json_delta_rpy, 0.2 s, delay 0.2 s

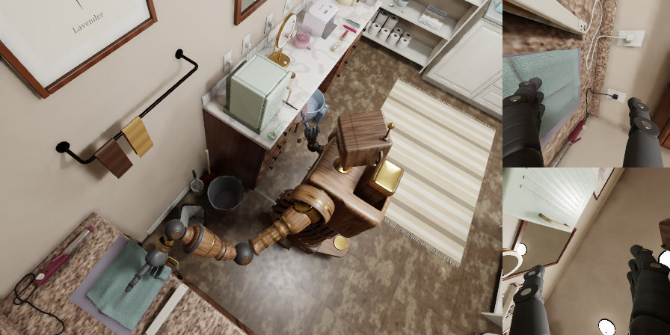R 313 -254 932, 43 9 90, -75 58 31, 126, tips 0 -75 145, 23 74 147, 0 74 147, -23 74 147. L 465 869 1010, 1 88 -47, 0 47 88, 126, tips 0 76 145, 23 -74 146, 0 -74 146, -23 -74 146. Camera 198 712 2105, 16 -40 -90, -82 -56 10

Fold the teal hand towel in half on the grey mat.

{"right": {"position": {"x": 0.8, "y": -1.1, "z": 0.0}, "rotation": {"roll": 0.0, "pitch": 0.0, "yaw": -0.3}}, "left": {"position": {"x": 15.5, "y": -24.2, "z": -12.0}, "rotation": {"roll": -0.9, "pitch": -0.1, "yaw": 0.6}}}
